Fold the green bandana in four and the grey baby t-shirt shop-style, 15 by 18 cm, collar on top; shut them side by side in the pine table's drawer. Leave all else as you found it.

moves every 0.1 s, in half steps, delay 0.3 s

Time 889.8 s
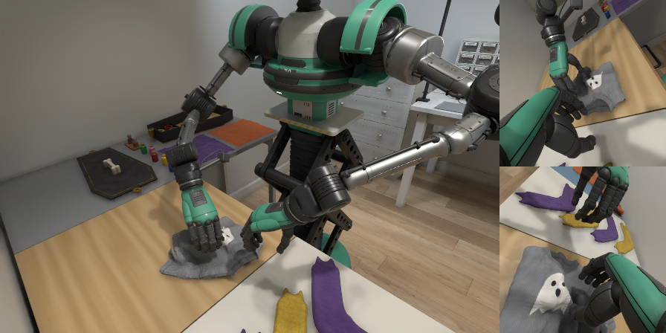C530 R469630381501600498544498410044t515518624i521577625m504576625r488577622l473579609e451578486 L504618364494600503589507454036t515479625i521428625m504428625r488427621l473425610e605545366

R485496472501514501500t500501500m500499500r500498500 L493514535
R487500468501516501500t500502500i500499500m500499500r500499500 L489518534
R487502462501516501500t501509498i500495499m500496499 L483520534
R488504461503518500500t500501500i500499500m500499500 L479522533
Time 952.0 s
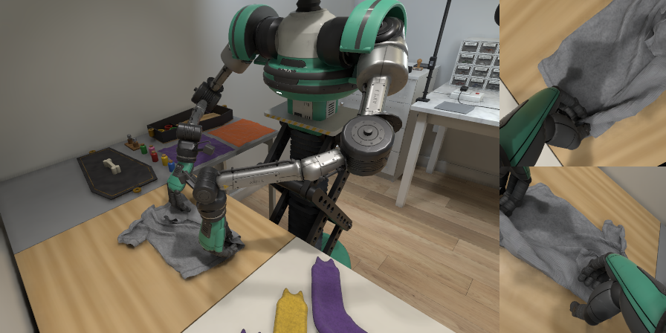C530 R449637429525596512436526428036t515522624i521573625m504572625r488573621l473575609e452582526 L478638389547572551555431546000t516457622i521443624m505444624r488446621l472444610e553566374

R507500507 L503500503
R509500508 L503500503
R510500510 L504500504
R510498510 L504500504
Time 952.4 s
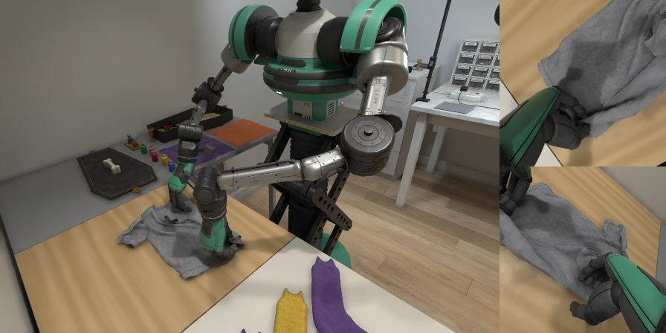C530 R450637429525596512436526428036t515522624i521573625m504572625r488573621l473575609e452582527 L478638389547572551555431546000t516457622i521443624m505444624r488446621l472444610e553567374

R510498510 L504500504
R509500508 L504500504
R509500508
R507500507 L503500503
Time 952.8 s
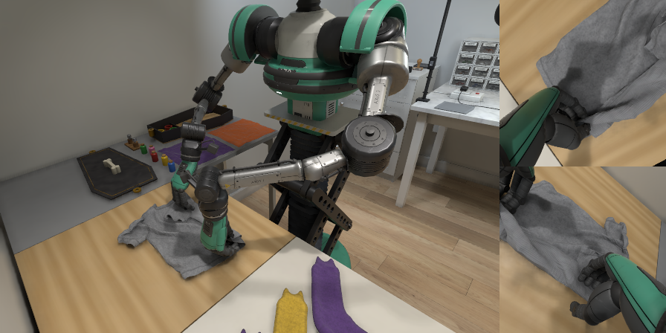C530 R451637431525596512436526428036t515522624i521573625m504572625r488573621l473575609e453582529 L479638390547572551555431546000t516457622i521443624m505444624r488446621l472444610e554567374

hold
R501500501
L500500500
hold
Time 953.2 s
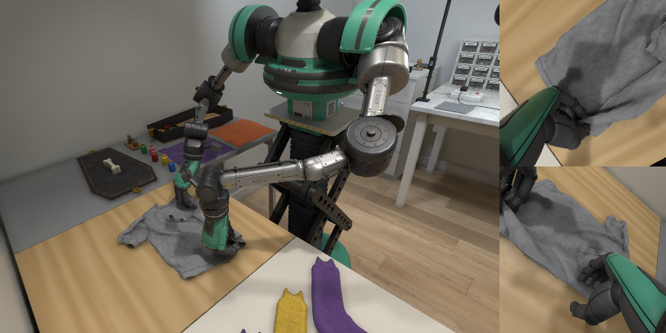C530 R453637433525596512435526428036t515522624i521573625m504572625r488573621l473575609e453582530 L480638390547572551555431546000t516457622i521443624m505444624r488446621l472444610e554567374

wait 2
R500496500 L499500499
R500492500 L497500497
R500488500 L496498496t501493498i500505499m499500500r500498500l500498500
R500486500 L496496499t500503501i500499500m500497501r500494500l500494500
R500482500e490492502 L497496500t499513503i500492501m500491502r500491500l500491500
R500480500 L500496500t499515503i500491501r500490500l500491500e499492496
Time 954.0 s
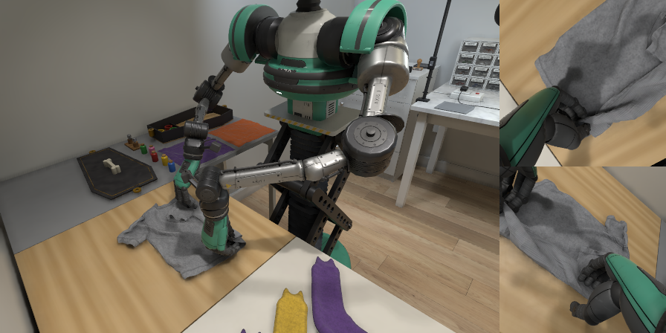C530 R453637433525596512436526428036t515522624i521573625m504572625r488573621l473575609e453582530 L479638390547572551555431546000t516457622i521443624m505444624r488446621l472444610e554567374

R501480501 L500496500m500494501l500493500
R500478500 L501494499t500505500
R497484497 L500496500
R494488494499500501500 L497496497
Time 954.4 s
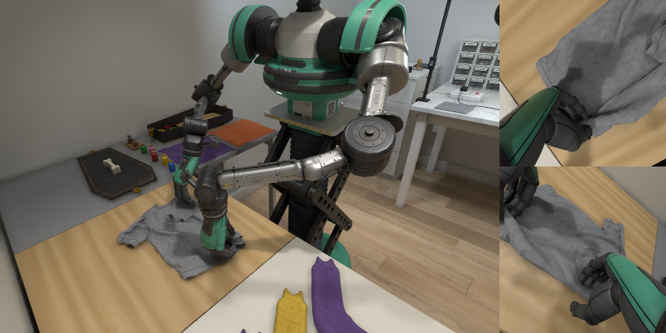C530 R453634433525596512436526428036t515522624i521573625m504572625r488573621l473575609e452580530 L479637390547572551555431546015t515467624i521437625m504437625r488437621l472436610e553566374

R491490489499498501500 L494496494499500501500
R484486485497498503500 L491494492i500501500
R477484478497498503500 L489492489497500503500
R471484472497498503500t500499500m500501500l500501500 L487490487496500504500i500499500m500499500r500499500
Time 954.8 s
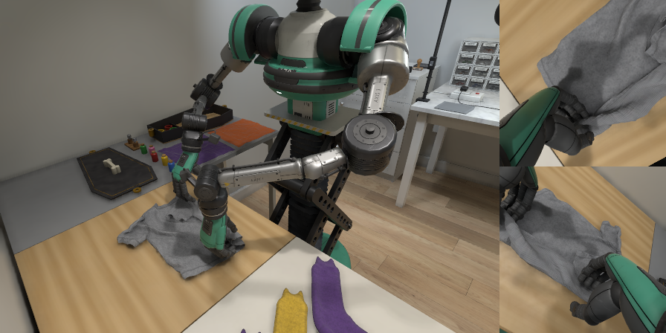C530 R453630432525596512435526428036t515522624i521573625m504572625r488573621l473575609e451580530 L479637390547572551555431546023t515472624i521434626m504435626r488434621l472432610e553566373

R466482467497498503500 L486486486492500509500
R460480464496498504500 L484482485487502513500
R454480458494498506500 L481478485483502517500
R450480454494498506500r500501500 L480476483482504519500t500503500i500498500m500498500r500498500l500497500
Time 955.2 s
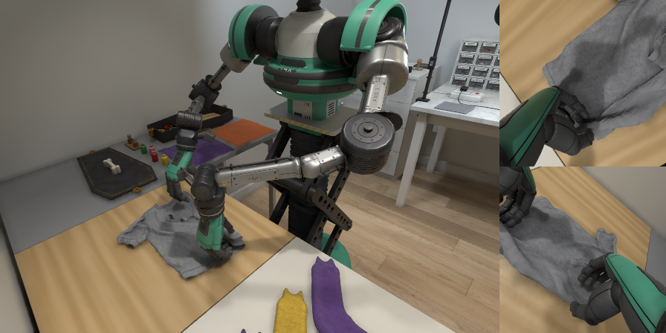C530 R448628428523597511436523427036t515521624i521573625m504572625r488573621l473575609e450580527 L477635388546574550557433548023t515472624i521435626m504434626r488434621l472432610e552565373

R448484453496498507500 L479478485483504520500t500504500i500497500m500496500r500497500l500496500
R446490453496498507500 L479482482483502520500r500497500
R447496454494498509500 L476486479482502521500
R447498454493498507500 L471486478482502521500
